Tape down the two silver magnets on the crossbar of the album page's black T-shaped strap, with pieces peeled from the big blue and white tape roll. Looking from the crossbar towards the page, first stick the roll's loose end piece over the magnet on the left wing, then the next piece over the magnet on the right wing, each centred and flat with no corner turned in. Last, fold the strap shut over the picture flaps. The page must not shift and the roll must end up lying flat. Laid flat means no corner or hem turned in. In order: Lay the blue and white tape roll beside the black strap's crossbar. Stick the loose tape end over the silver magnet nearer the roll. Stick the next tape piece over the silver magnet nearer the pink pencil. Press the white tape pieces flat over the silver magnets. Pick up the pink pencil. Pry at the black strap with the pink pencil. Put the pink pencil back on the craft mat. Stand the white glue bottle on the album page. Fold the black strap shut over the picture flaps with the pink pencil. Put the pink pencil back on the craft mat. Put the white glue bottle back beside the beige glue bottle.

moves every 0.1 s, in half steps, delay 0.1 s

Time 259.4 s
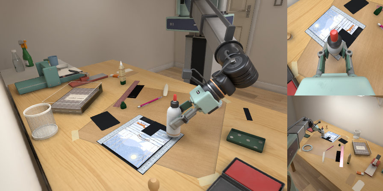C525 R518577368424565500500500600034e563535392

R455456582499524498500
R437466613499532498500
R432472626499534498500
R430478630499536498500
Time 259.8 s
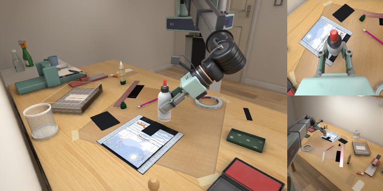C525 R511570381425565509513501599034e558527398

R429482631502536499500
R428486630502538499500
R429490629502538499500
R429494629500538500500
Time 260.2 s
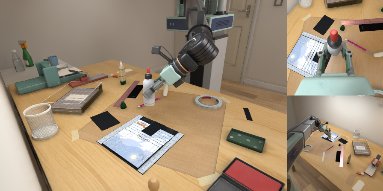C525 R499567403429566525533501594034e546524411

R432498629500536500500
R432504629500536500500
R431510627503536500500
R429516629503536500500
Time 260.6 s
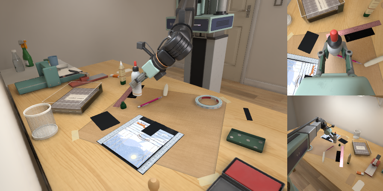C525 R487567424436566539552501585034e532523424

R429520629501536502500
R431522627501536502500
R432526629501536502500
R431530627503536500500
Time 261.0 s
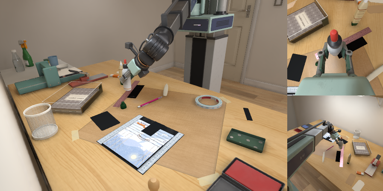C525 R475570446445566552569500573034e518526437

R435530620503534500500
R453520586501526502500
R476510548501514502500
hold
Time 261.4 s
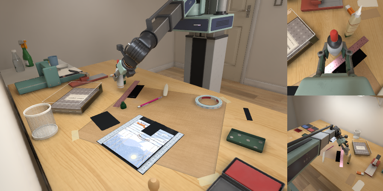C525 R465575464455565561581500559034e503530449

hold
hold
R485514516
R473526529
R468532533
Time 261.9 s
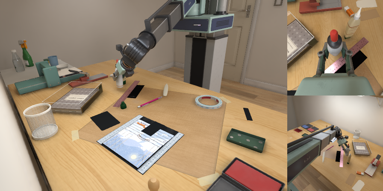C525 R465575465456565562581500558034e501531451

R477526525
R489520512
R497514505
hold
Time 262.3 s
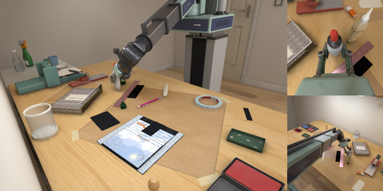C525 R460580470456565562581500558034e498535455

hold
hold
R500502500500500500519
hold
hold
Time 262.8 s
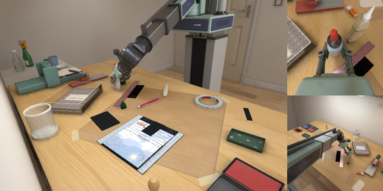C525 R460581470455565562581500558034e498536455

hold
hold
hold
hold
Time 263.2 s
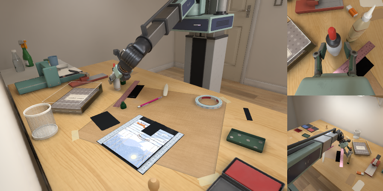C525 R460581470455565562581500558053e498536455

hold
hold
hold
hold
R514496480
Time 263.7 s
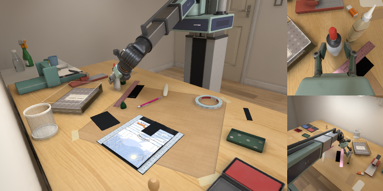C525 R460581470455565562581500558053e498536455

R530488458
R548472434
R562454425499494498500
R576430450495470488500
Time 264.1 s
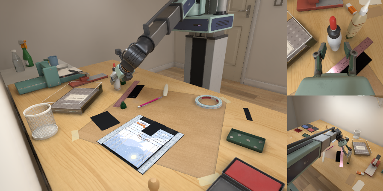C525 R464579465455565562581500558053e501534450

R588410482489440478500
R597396514485418473500
R600390526483406475500
R602390528484400482500
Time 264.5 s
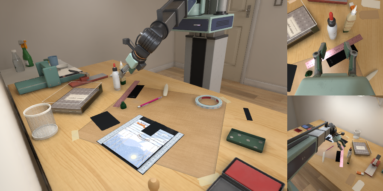C525 R477566459448572546563496577053e517519455

R595396526488404489500
R568424520490430495500
hold
hold
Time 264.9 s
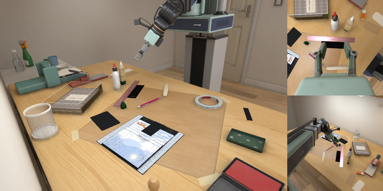C525 R493549463439579510515500599053e537500481

R502498499
hold
hold
hold
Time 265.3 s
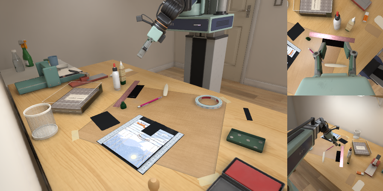C525 R495547464439579505509500600053e538499484

hold
hold
hold
hold
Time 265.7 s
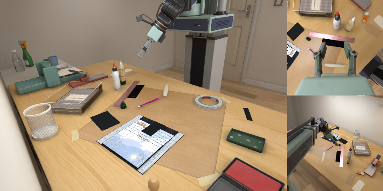C525 R495547464439579505509501600053e538499484

hold
hold
hold
hold
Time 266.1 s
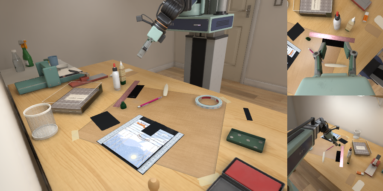C525 R495547464439579505509501600053e538499484

done
